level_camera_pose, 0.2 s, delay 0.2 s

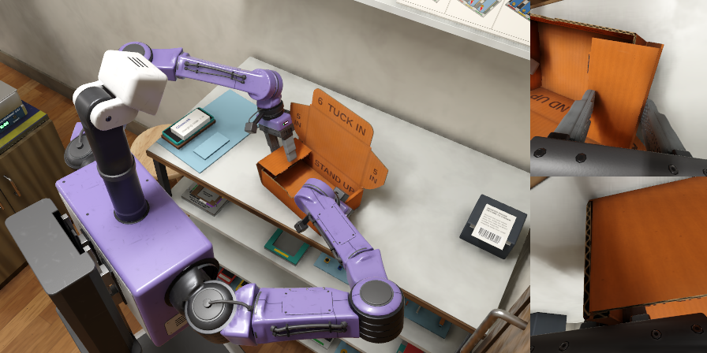R 209 1100 795, 46 79 41, -66 0 75, 13. L 51 1051 958, 25 93 -28, -61 37 70, 60. Base. Camera 1131, 0 77 64, 100 0 0
R552775449546579541434500575013 L513763489525593472439537570060 B500500500

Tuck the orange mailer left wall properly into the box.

R552775449546579541434500575008 L513754488514598485435520573060
